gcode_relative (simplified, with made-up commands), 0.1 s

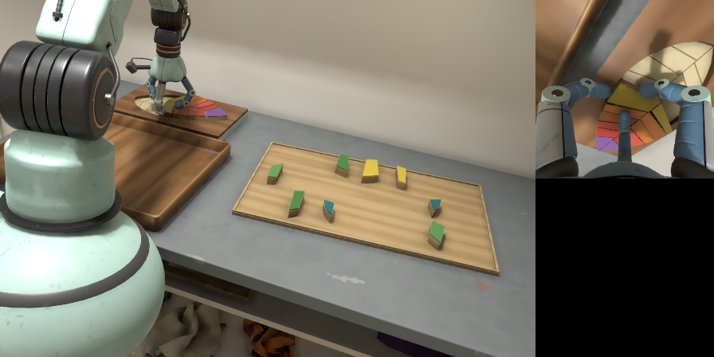R 552 178 43, 2 5 -100, 98 19 3, 44, tips 0 -30 133, 26 15 133, -26 15 133. Base. Camera -535 -459 600, 82 25 -51, 35 -93 10

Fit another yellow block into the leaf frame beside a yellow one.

G91 G1 X0.3 Y-1.4 Z7.0 A0.0 B0.0 C-0.5 S56.0
M100 (thumb) 0.0 -1.0 1.0
